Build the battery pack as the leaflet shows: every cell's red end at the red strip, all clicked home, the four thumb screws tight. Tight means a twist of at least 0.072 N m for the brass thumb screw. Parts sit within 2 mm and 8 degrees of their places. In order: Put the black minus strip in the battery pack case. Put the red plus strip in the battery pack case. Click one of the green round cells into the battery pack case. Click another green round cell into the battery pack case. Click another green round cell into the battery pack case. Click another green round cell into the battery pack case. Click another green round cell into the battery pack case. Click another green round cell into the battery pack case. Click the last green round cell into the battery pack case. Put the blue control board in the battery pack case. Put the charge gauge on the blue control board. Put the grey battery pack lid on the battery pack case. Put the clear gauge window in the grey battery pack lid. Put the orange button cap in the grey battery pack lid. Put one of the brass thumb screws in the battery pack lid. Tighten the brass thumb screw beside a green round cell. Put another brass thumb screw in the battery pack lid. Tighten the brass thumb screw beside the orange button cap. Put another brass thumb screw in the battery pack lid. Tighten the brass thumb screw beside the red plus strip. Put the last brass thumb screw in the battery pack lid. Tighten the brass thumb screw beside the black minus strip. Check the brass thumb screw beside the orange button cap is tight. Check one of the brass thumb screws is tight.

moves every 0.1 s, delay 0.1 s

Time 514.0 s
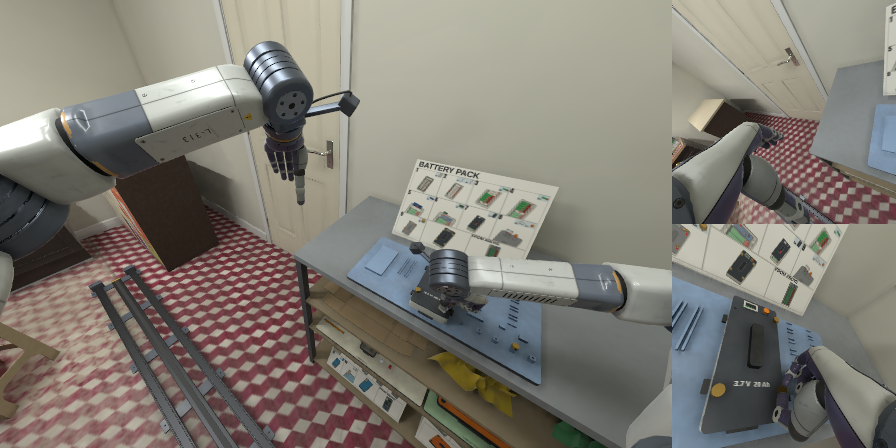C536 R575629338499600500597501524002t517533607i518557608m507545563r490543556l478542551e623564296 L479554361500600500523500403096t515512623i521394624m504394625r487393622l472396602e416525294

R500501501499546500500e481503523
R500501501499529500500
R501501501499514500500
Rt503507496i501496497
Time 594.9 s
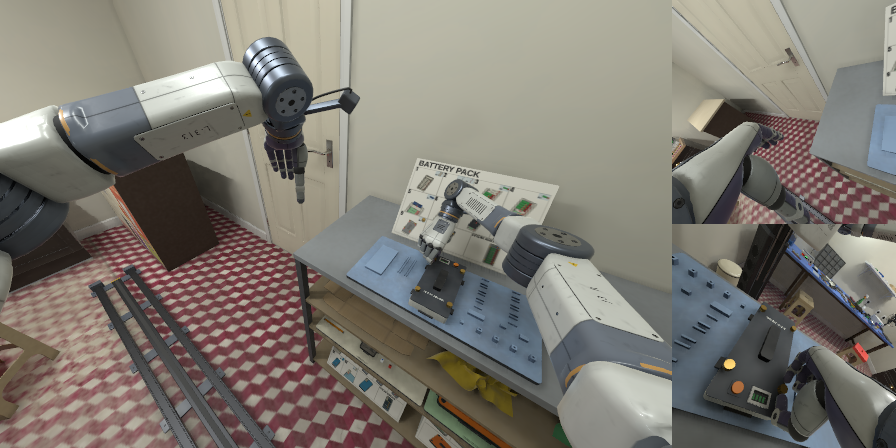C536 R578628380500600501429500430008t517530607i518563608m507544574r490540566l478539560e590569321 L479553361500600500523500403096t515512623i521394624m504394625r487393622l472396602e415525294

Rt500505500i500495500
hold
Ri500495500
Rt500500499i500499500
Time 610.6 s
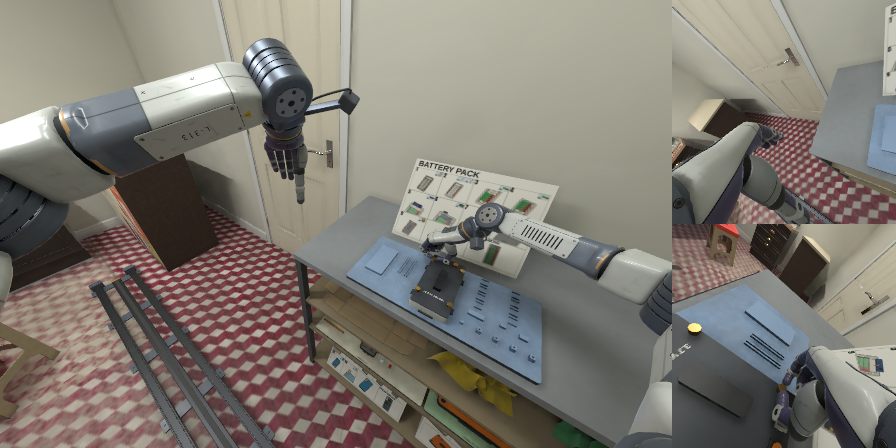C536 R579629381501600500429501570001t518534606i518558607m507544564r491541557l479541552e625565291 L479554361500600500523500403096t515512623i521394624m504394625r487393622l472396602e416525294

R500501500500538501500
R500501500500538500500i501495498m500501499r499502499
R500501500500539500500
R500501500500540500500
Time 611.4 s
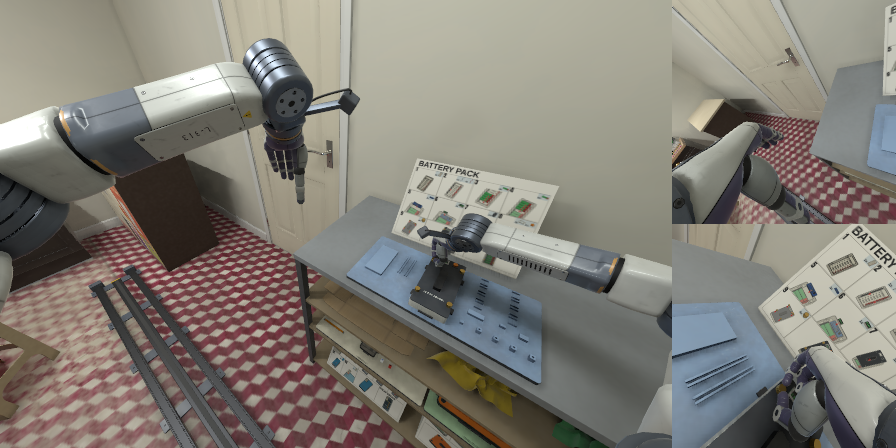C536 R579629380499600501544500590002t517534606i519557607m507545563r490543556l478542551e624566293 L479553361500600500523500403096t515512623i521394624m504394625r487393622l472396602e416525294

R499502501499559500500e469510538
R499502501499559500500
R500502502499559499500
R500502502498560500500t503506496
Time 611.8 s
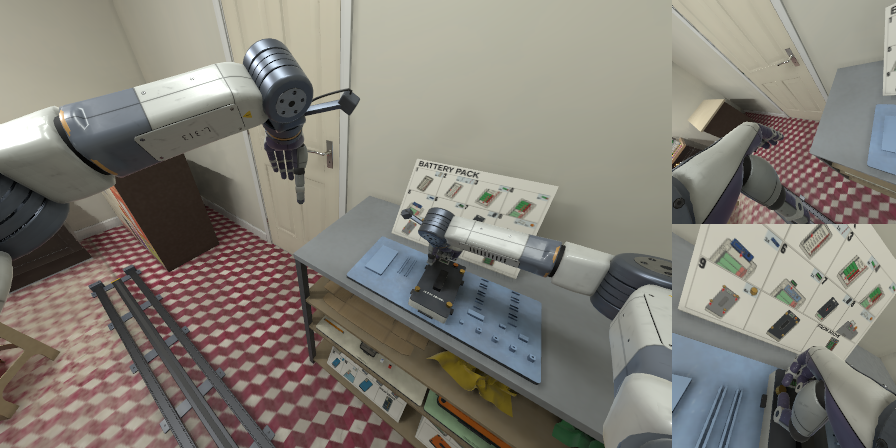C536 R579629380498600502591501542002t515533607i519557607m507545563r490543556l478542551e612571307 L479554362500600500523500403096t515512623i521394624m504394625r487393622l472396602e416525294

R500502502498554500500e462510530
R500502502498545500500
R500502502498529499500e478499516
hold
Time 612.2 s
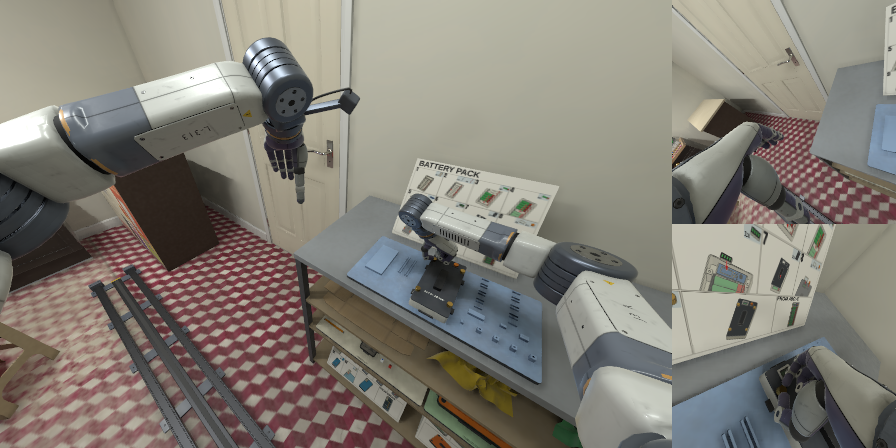C536 R579628379500600502598500482002t515534606i519558607m507545563r490543556l478542551e601573316 L479553361500600500523500403096t515512623i521394624m504394625r487393622l472396602e416525294

hold
hold
R502501502t503504498i500497499
R502500502499498501500t501501500i500499500
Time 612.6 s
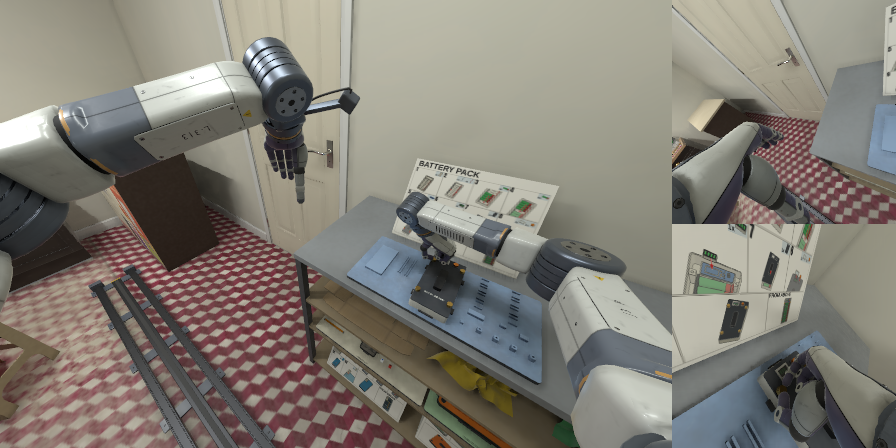C536 R579628379500600501598500481002t515534606i518558607m507545563r490543556l478542551e600572316 L479553361500600500523500403096t515512623i521394624m504394625r487393622l472396602e416525294

R502500502499487501500t500498500i500502500
R502501502499473500500t500496500i500504499
R502501501499457500500i500504500
R502500500499446500500i500502500
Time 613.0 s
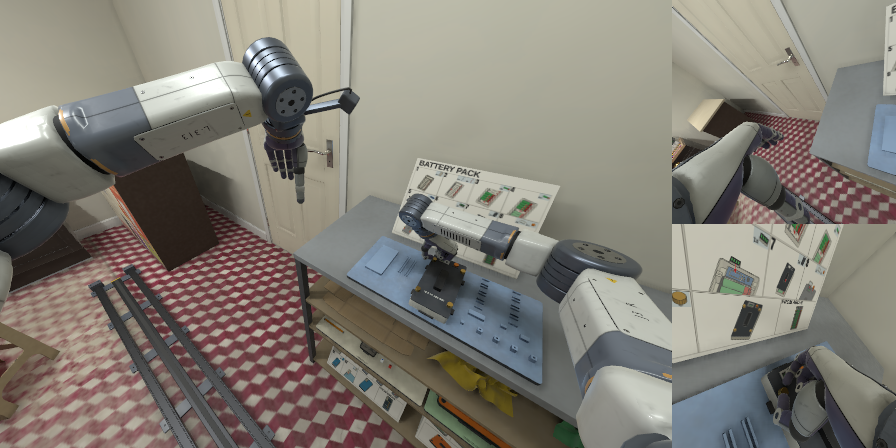C536 R579628380500600501599500513007t515531606i518561607m507545563r490543556l478542551e606571312 L479554361500600500523500403096t515512623i521394624m504394625r487393622l472396602e416525293

R501500499499441500500t501500500i500501500m500499505r500499502l500500502e540488465
R501500500500439500500t501501500
R500501500500439500500
R500501501500439501500r500500502l500499501
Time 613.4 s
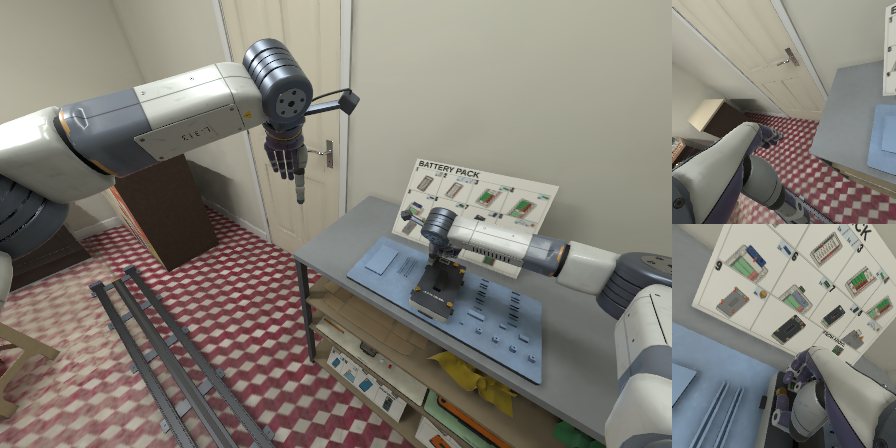C536 R579629380500600500559500581007t517531606i518562607m507544567r490542558l478542553e620567298 L479554361500600500523500403096t515512623i521394624m504394625r487393622l472396602e415525294

R501500501500444501500
R501500501500448501500
R500500501500452501500r500499501l501499501
R499500502501457501500i499501501m500499503r500500502l501500502e506494491
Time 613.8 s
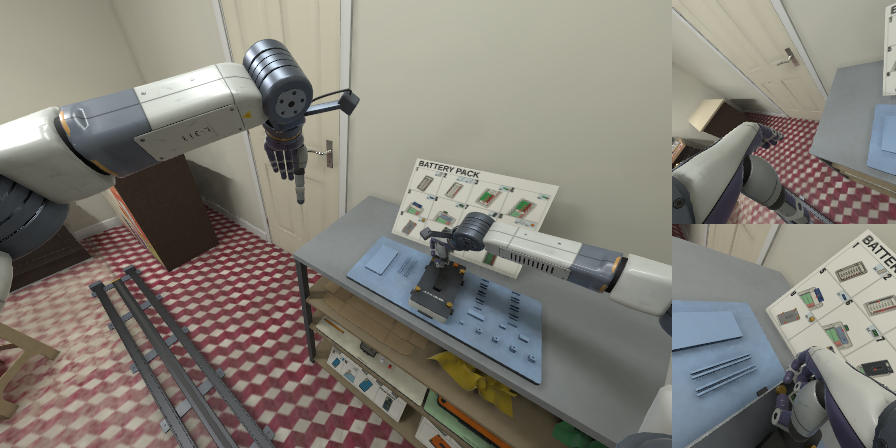C536 R579629380500600499491501600007t516531606i518562607m506544567r490542560l478541554e627565289 L479554361500600500523500403096t515512623i521394624m504394625r487393622l472396602e415525294

R500499502501461501500t501500500m500499505r500500502
R500499502500462501500m500500505r500500502l500500502
R500499501500461501500m500500502r500500502
R499500501500460501500m500500502r500500502l500500502
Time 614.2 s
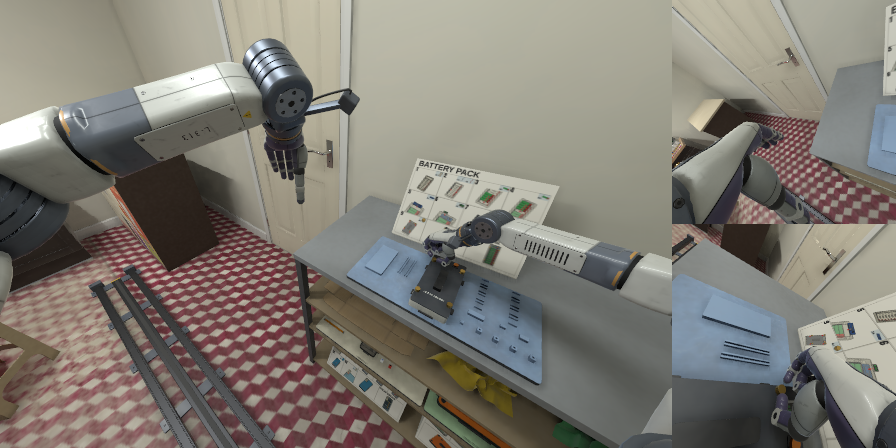C536 R579629381500600499443501582007t517531606i518563608m507544572r490541562l478540556e627564289 L479554361500600500523500403096t515512623i521394624m504394625r487393622l472396602e415525294

R499500501501458500500r500500502l500500502
R498500500500452500500r500500502
R498500500500445500500
R498501500500441500500r500499501l501499501
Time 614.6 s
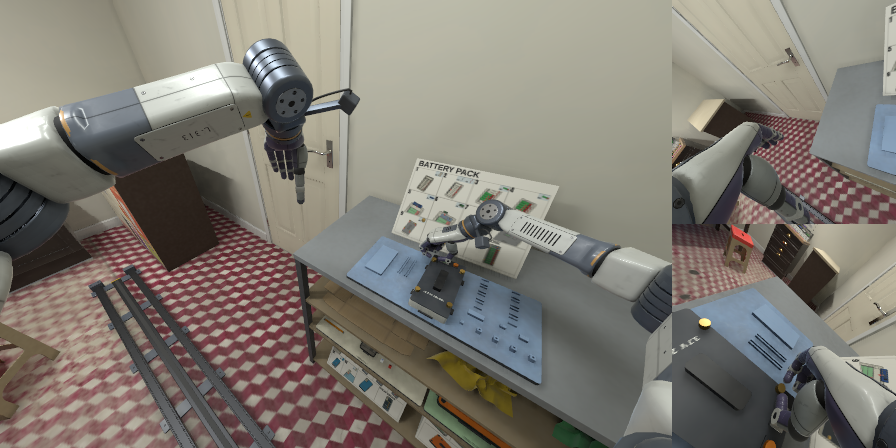C536 R579628381500600500405500532007t517531606i518563608m507543574r490541565l478540558e620569298 L479554361500600500523500403096t515512623i521394624m504394625r487393622l472396602e415525294

R498501500500440500500r500499501
R498500499500438500500
R498499498499440499500l500499501e439496546
R499499498499449499500r500500501
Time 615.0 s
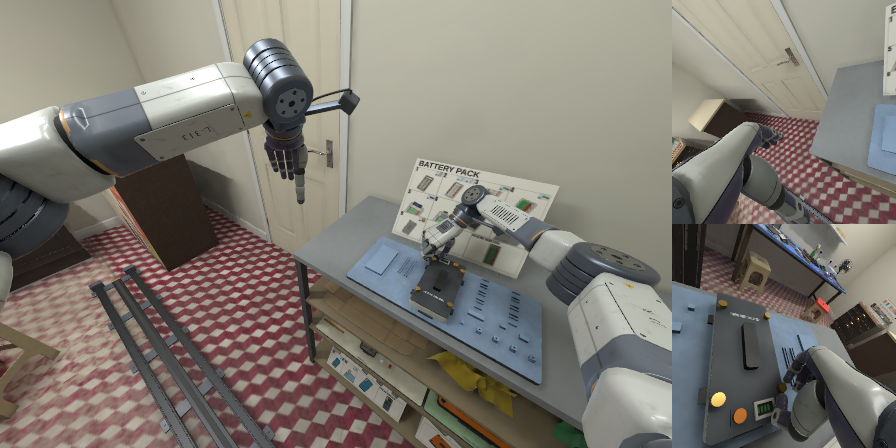C536 R578629380499600501411499454007t517531606i518563608m507543574r490541565l479539559e600571316 L479554361500600500523500403096t515512623i521394624m504394625r487393622l472396602e415525294

R500499499499460499500
R500501499500477499500
R501502499500491498500
hold
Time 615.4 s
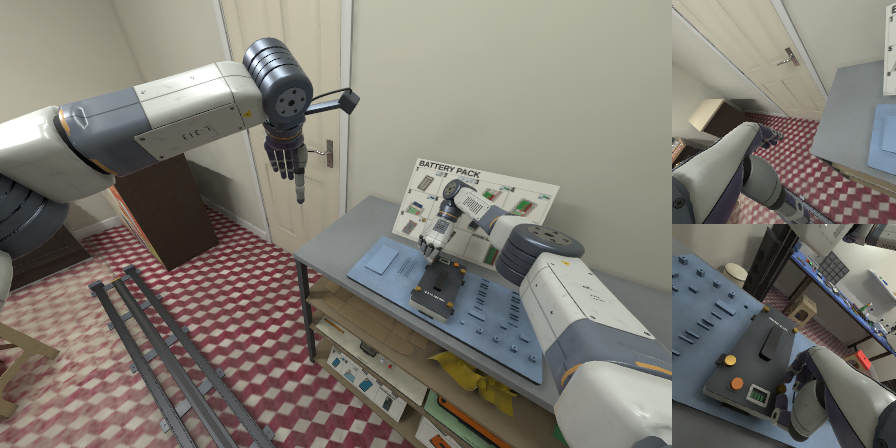C536 R578629380499600501434500425007t517531606i518563608m507543574r490540566l478539560e588570322 L479554361500600500523500403096t515512623i521394624m504394625r487393622l472396602e416525294

R501501500
hold
hold
hold
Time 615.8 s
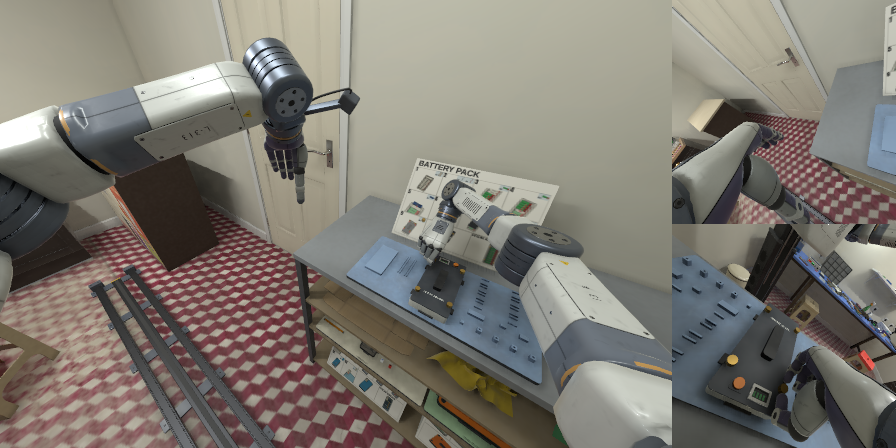C536 R578629380500600500434500425007t517531606i518563608m507543574r490540566l478539560e588570323 L479554361500600500523500403096t515512623i521394624m504394625r487393622l472396602e416525294

R500500500
R499500500
hold
hold
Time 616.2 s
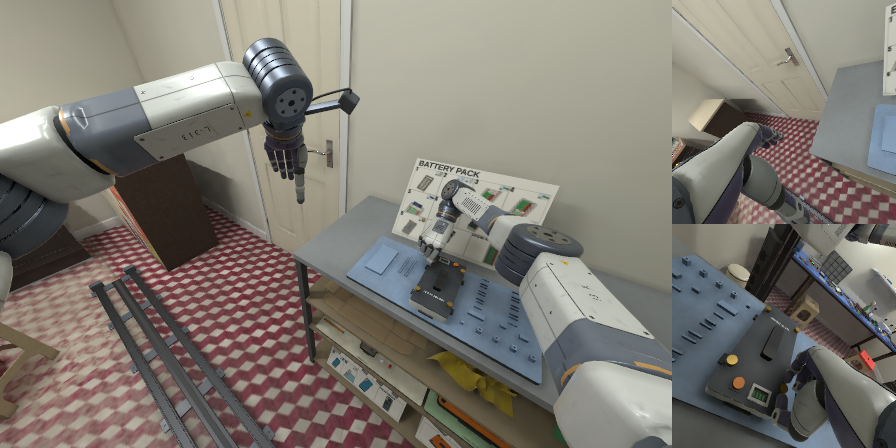C536 R577629380500600501434500425007t517531606i518563608m507543574r490540566l478539560e588570323 L479554361500600500523500403096t515512623i521394624m504394625r487393622l472396602e415525294

hold
R500500500
hold
Rt500505500i501495500
hold
Ri501494500
Rt500498500i500499499
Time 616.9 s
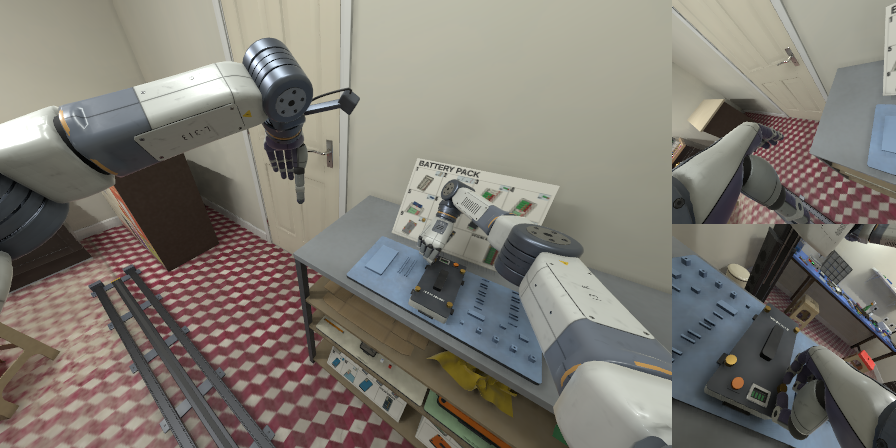C536 R577629380500600500434500425003t517533607i518559608m507543574r490540566l478539560e588570323 L479554361500600500523500403096t515512623i521394624m504394625r487393622l472396602e416525294

Rt501507496i501491495m500500499r500500498l501501498
Rt502516490i503484489m500500497r500500497
Rt503522486i505479485r500500497l501500497
Rm500500497r500500497l501500497
R500500500500506500500t503522485i505478484m500500497r500500497
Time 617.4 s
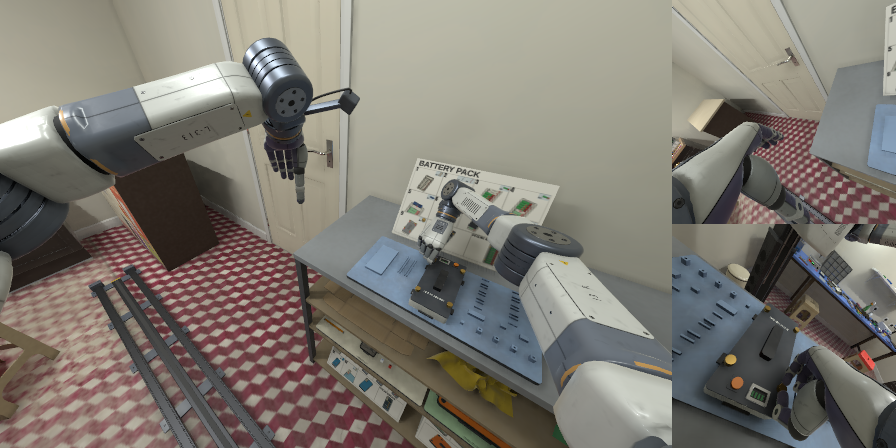C536 R577629380500600500433500425001t518535606i518559608m507543571r490540563l479539557e588570323 L479554361500600500523500403096t515512623i521394624m504394625r487393622l472396602e416525294

R500500500500518500500m500500497r500500497l500500498
R500501501500533500500t503522485m500500497r500500497l500500498
R501501501500546500500e550502470
R501501501500553501500m500500497r500501497l500501498
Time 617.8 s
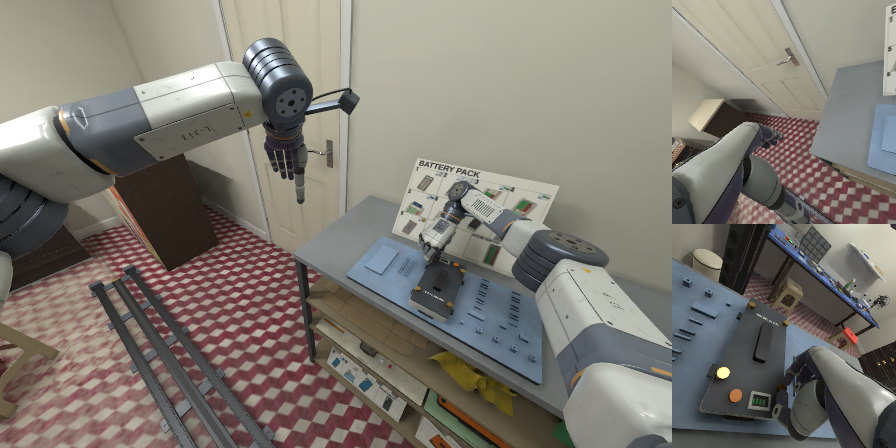C536 R578629381501600500407501463001t518535606i518558608m507543567r490540559l479539554e599571316 L479554361500600500523500403096t515512623i521394624m504394625r487393622l472396602e415525294

R501501500500556501500
R501501500500557501500
R500501500500556501500m500501498r500501498l500501498e542489456
R500501500501554501500
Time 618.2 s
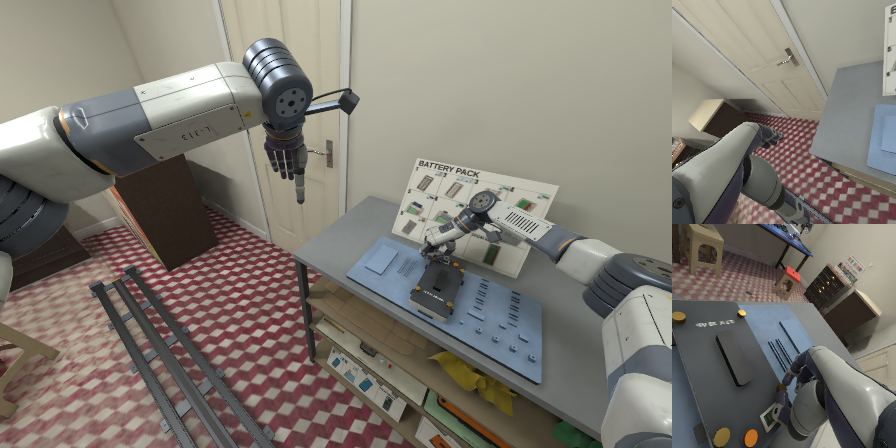C536 R578629381500600499407501537001t518535606i518558608m507544564r490542557l478541552e618569300 L479553361500600500523500403096t515512623i521394624m504394625r487393622l472396602e415525294

R499500500501549501500
R499501500501545501500m500501499r499502499l500501500
R499501500500542501500
R499501500500540500500
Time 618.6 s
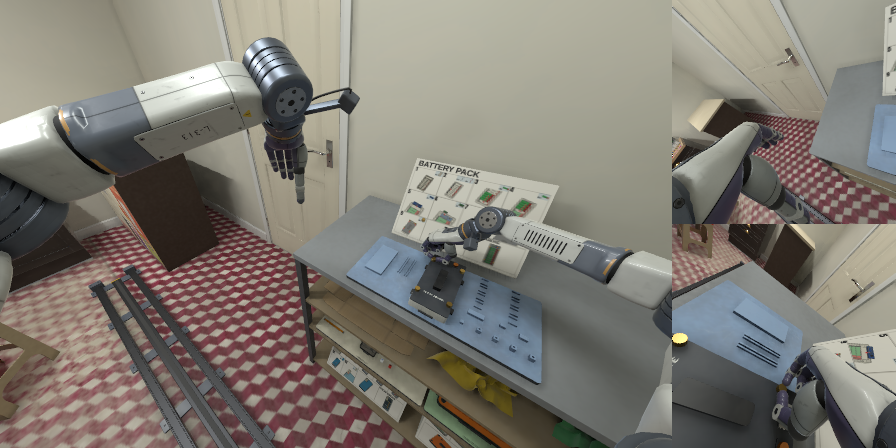C536 R579629381500600500439500579001t518535606i518558608m507545563r490543556l478542551e626565289 L479553361500600500523500403096t515512623i521394624m504394625r487393622l472396602e415525294

R498501500500539500500
R498501500500540500500
R498501501500540500500e497509503
R498501501500540500500
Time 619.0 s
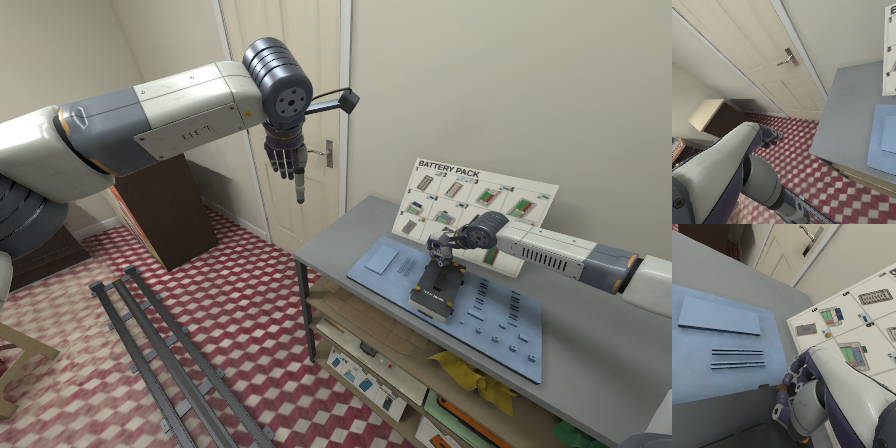C536 R579629380499600499487501599001t518535606i518558608m507545563r490543556l478542551e627565288 L479553361500600500523500403096t515512623i521394624m504394625r487393622l472396602e415525294

R498500501501538500500
R498500502501531500500
R498500503500518499500
R498500503
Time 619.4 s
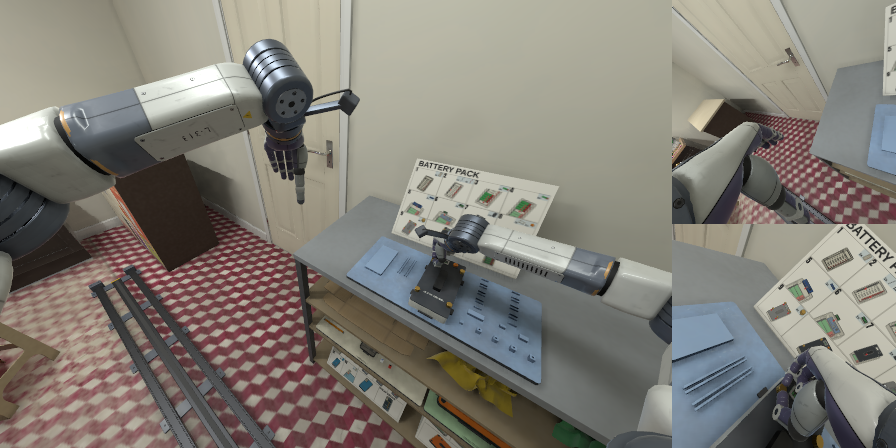C536 R579629380499600500528500596002t518535606i518558608m507545563r490543556l478542551e625568292 L479554361500600500523500403096t515512623i521394624m504394625r487393622l472396602e415525294

hold
hold
hold
hold
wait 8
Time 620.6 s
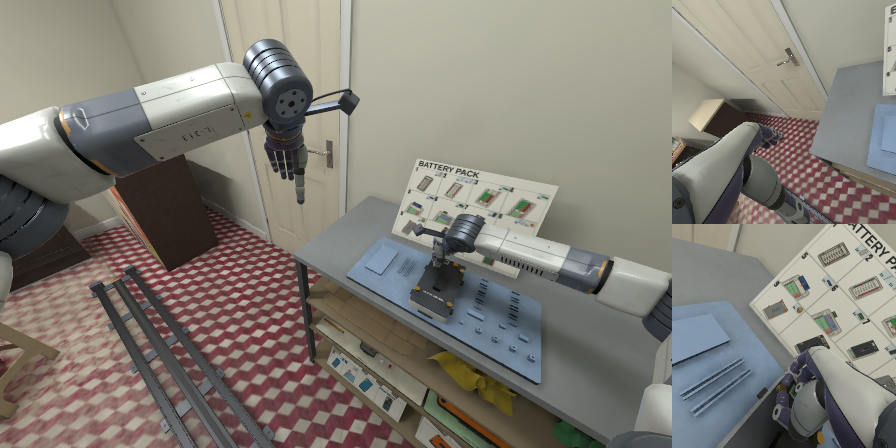C536 R579629380500600500529500596002t518534606i518558608m507545563r490543556l478542551e624568292 L479554361500600500523500403096t515512623i521394624m504394625r487393622l472396602e415525294

hold
hold
hold
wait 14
R499500502500508500500
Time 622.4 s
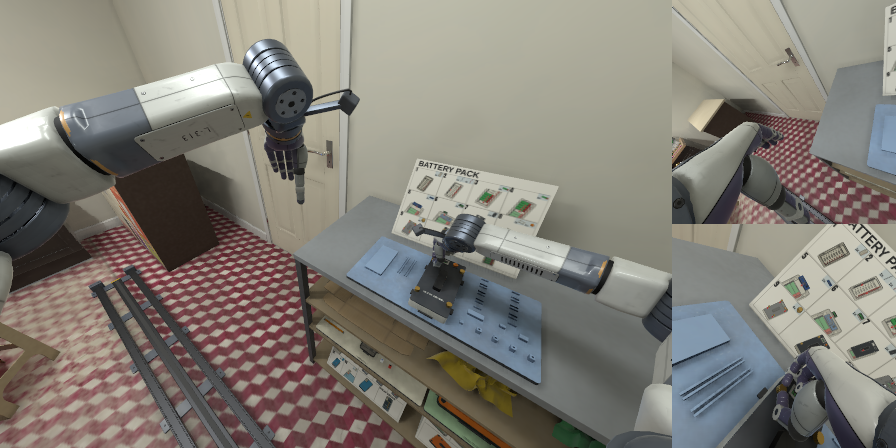C536 R579629380500600500529500596002t518534606i518558608m507545563r490543556l478542551e624568292 L479554361500600500523500403096t515512623i521394624m504394625r487393622l472396602e415525294

R499500501500515500500
R499500501500520500500
R499500501500519500500
R500500501500513500500
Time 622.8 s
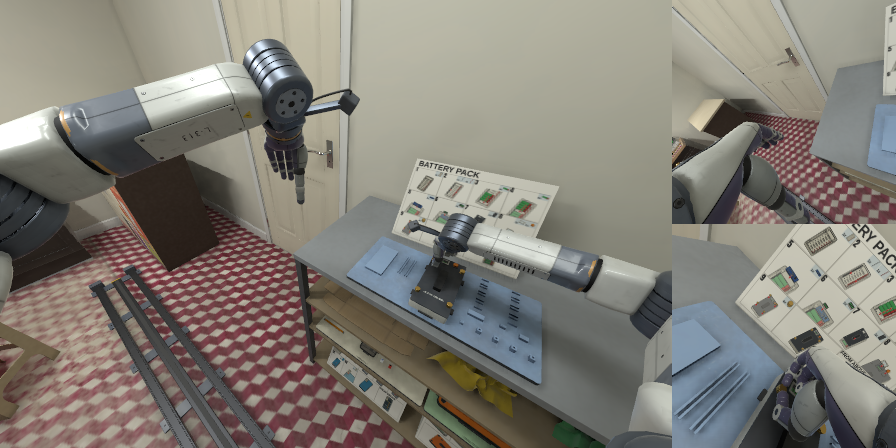C536 R579629379499600500549500587002t518535606i518558608m507545563r490543556l478542551e622570295 L479554361500600500523500403096t515512623i521394624m504394625r487393622l472396602e415525294

hold
hold
hold
hold
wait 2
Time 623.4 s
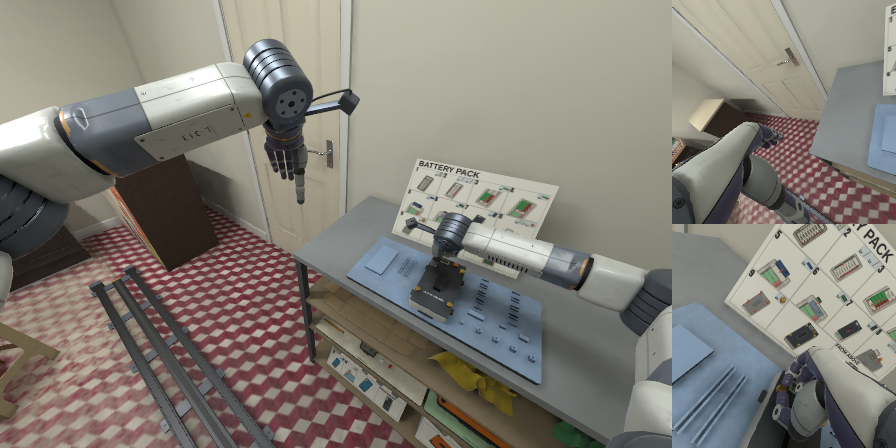C536 R579629379499600500553500585002t518535606i518558608m507545563r490543556l478542551e621570296 L479554361500600500523500403096t515512623i521394624m504394625r487393622l472396602e415525294

hold
hold
hold
hold
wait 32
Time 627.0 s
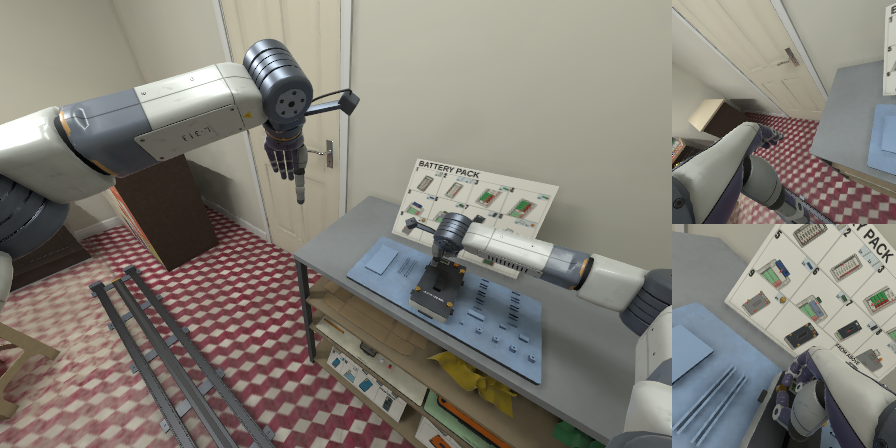C536 R579629379499600500553500585002t518535606i518558608m507545563r490543556l478542551e621570296 L479554361500600500523500403096t515512623i521394624m504394625r487393622l472396602e415525294

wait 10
Rt502523484
hold
hold
hold
hold
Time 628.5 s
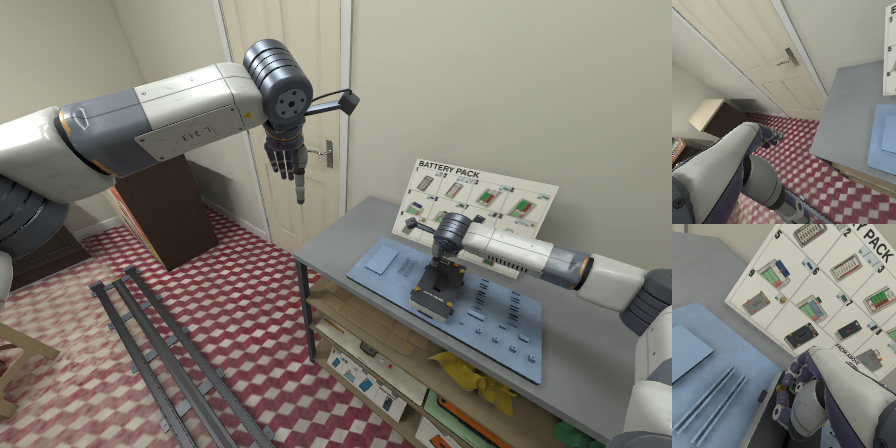C536 R579629379499600500553500585001t517535606i518558608m507545563r490543556l478542551e621570296 L479554361500600500523500403096t515512623i521394624m504394625r487393622l472396602e415525294

hold
hold
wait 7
R500500502500502499500
R500501501500511500500
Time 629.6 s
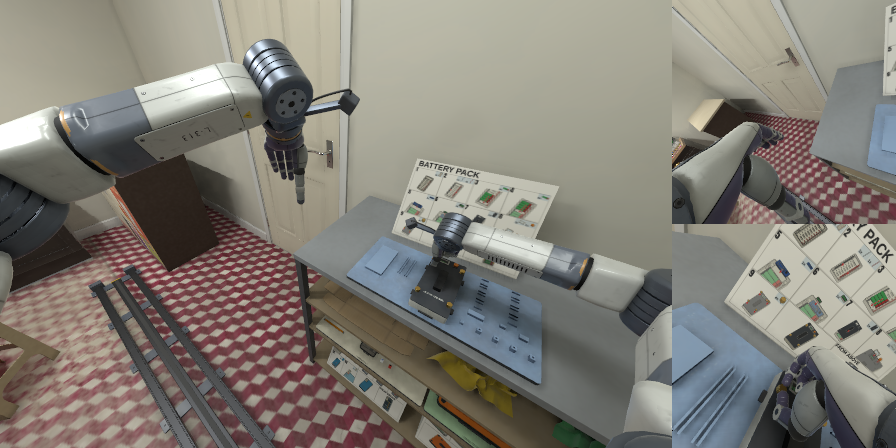C536 R579629379499600500554500584001t517535606i518558608m507545563r490543556l478542551e621570296 L479554361500600500523500403096t515512623i521394624m504394625r487393622l472396602e415525294

R500501501500523500500
R500501501500535500500e479506524
R500501501499544500500
R500501500499548500500
